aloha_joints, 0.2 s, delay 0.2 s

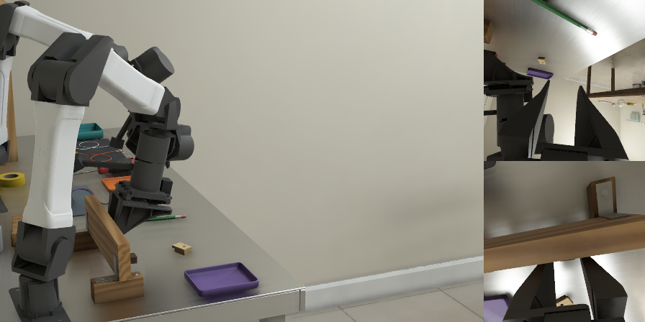R joints 33 13 110 68 82 35, 230 -133 51, -25 1 -97, 5 100 0, 36. L joints 33 8 103 32 61 -36, 376 20 121, 16 -69 -71, 98 20 3, 40. Camera -150 -1511 593, 41 87 -28, 91 -42 0
[0.582, 0.147, 1.800, 0.567, 1.063, -0.628, 0.54, 0.570, 0.230, 1.923, 1.194, 1.429, 0.609, 0.48]

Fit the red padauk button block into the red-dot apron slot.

[0.582, 0.147, 1.800, 0.567, 1.063, -0.628, 0.54, 0.527, 0.277, 1.751, 1.295, 1.457, 0.557, 0.60]
